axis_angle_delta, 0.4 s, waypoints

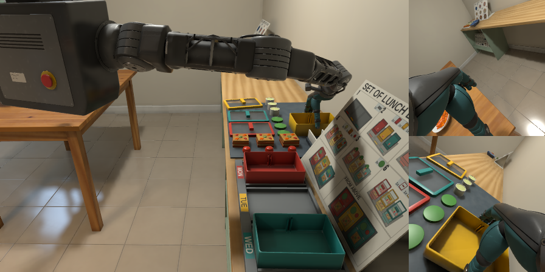R 477 -695 51, 0 0 -100, 95 31 0, 96, tips 15 -17 121, 21 109 123, 4 107 125, -13 107 121. L 380 382 237, 0 0 -100, -100 0 0, 96, tips 15 12 123, 21 -106 124, 4 -106 125, -13 -107 122. Base. Camera -616 -674 495, 84 32 -44, 35 -94 -3

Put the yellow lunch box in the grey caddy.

right position: -0.1 0.1 1.6; rotation: -0.32 0.87 0.38 0.1; gripper: 9.4; thumb: 0.0 2.2 0.6; index: 0.0 -1.1 0.4; middle: 0.0 -0.6 0.1; ring: 0.0 -0.3 0.1
left position: 0.0 0.0 0.0
base: 0.0 0.0 0.0
